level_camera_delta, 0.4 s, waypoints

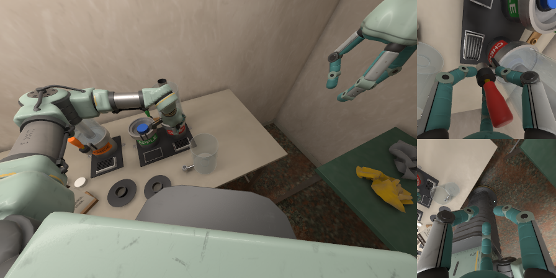R 286 173 256, 0 100 0, 50 0 -87, 32, tips 0 -24 147, 21 12 146, -21 12 146. L -163 522 461, -5 95 32, -93 -16 34, 38, tips 0 27 146, 23 -15 146, -23 -13 146. Base. Camera 1526, 0 81 59, 100 0 0

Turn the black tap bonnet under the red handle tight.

R501500501500500500499i500500500m501501499 L502500501501402501504t500501500i502501501m497499500
